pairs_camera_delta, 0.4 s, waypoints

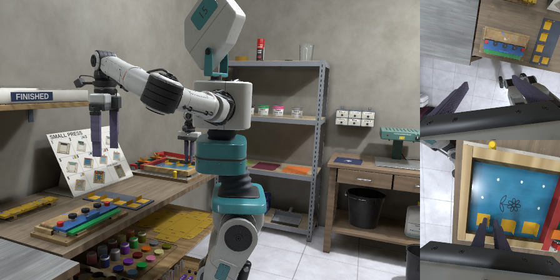R -122 116 1991, -3 99 15, -91 -9 40, 18. L -316 25 1053, -3 99 15, 7 -15 99, 128. Base. Camera 1275, 3 -99 -15

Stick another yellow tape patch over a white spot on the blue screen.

R: position x=-83 y=+2 z=-121 rotation rx=+0.0 ry=+0.0 rz=-0.1 | L: position x=+0 y=+0 z=+0 | base forward=+0 left=+0 turn_left=+0.0
